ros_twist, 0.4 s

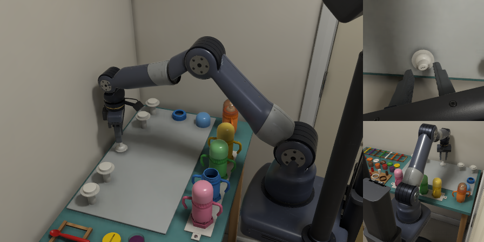R 652 50 74, 0 0 -100, -48 88 0, 34. Base. Camera -20 899 883, 37 -73 -58, -90 -44 -1

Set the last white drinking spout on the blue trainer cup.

twist: {linear: {x: -0.001, y: 0.002, z: -0.029}, angular: {x: 0.00, y: 0.00, z: 0.00}}
gripper: {position: 0.034}
cmd_vel: {linear: {x: 0.000, y: 0.000}, angular: {z: 0.000}}
